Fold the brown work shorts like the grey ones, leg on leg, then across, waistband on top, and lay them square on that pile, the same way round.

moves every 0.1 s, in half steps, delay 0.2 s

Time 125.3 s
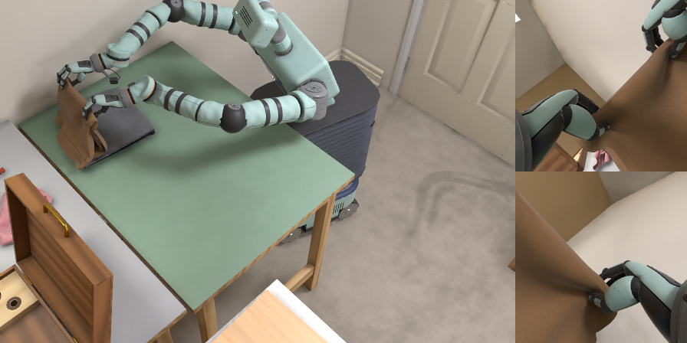C551 R339809580436572474433431473003t518533603i525548604m505549605e424788662 L368809544436572474567569528002t511464602i515450605m504449606e482797534

R515518509 L515518509502500496500
R513514509500500498500 L513516509
R513512509 L511512507500500498500
R511512507502498498500 L512510505500500498500
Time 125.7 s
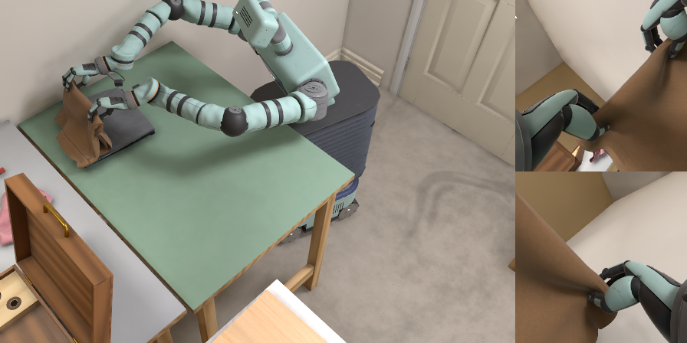C551 R342814582437573474432432472003t518533603i525548604m505549605e423788665 L370814546438574474568567528002t511464602i515450605m504449606e482799532

R509510507502498496500 L512510505
R510506505 L510508505
R510504503 L508504505502500498500
hold
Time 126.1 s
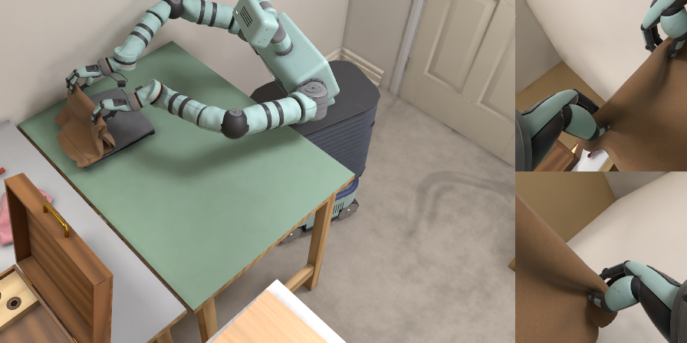C551 R344817584439575475431434471003t518533603i525548604m505549605e423788667 L372817547439575475569566528002t511464602i515450605m504449606e482800531

L506496503500500500500
hold
hold
hold
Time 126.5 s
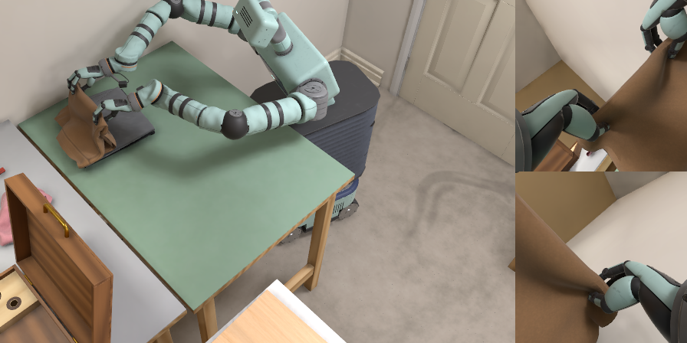C551 R344818584439575475431434471003t518533603i525548604m505549605e423788667 L372817548439575475570566529002t511464602i515450605m504449606e483800531

R504496502
L504496498
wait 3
B496499500
B484497500
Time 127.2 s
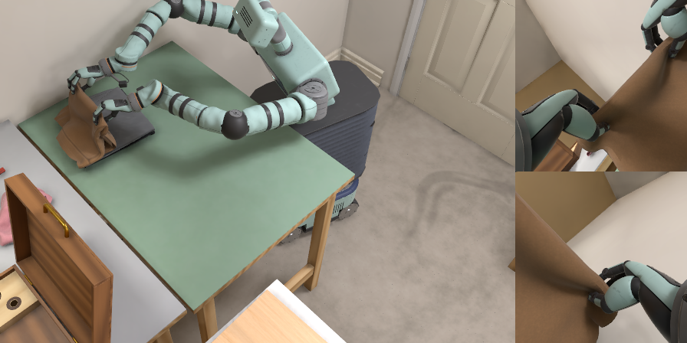C551 R344818584439575475431434471003t518533603i525548604m505549605e423788667 L372817547439575475570566529002t511464602i515450605m504449606e483800530

B470494500
B464492500
B469494500
B484497500
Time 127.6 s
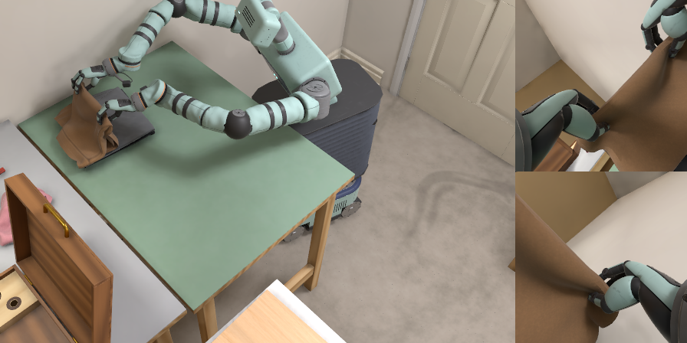C551 R353817591439575474431434471003t518533603i525548604m505549605e431788675 L381817554439575475569566529002t511464602i515450605m504449606e492800537

hold
hold
hold
hold
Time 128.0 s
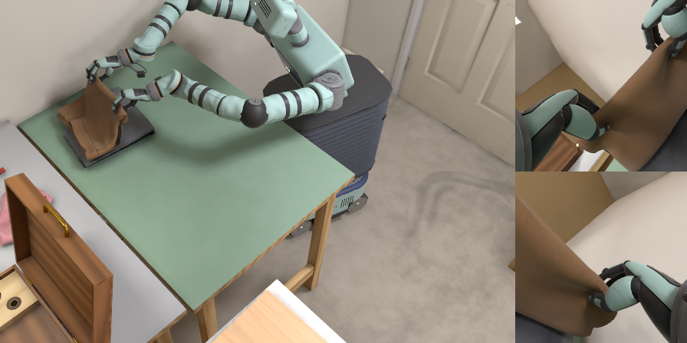C551 R356818593439575475430434471003t518533603i525548604m505549605e434789676 L384818557439575475570566529002t511464602i515450605m504449606e494801540

hold
R506494503
hold
hold
